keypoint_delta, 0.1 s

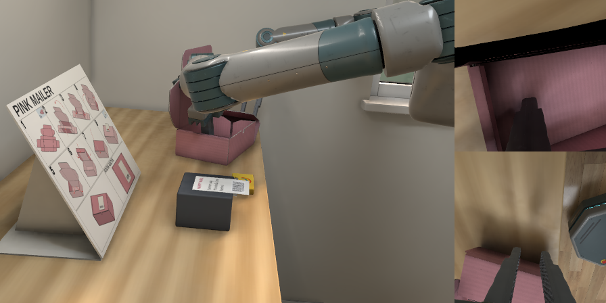R 101 407 1631, -17 88 -44, 97 8 -23, 30. L -17 460 1393, 11 95 28, 35 -30 89, 0. Base. Camera 475, 2 31 95, 100 -8 0

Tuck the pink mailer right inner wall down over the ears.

R495515486502504506498497492 L502510501501500499501500499 B500500500
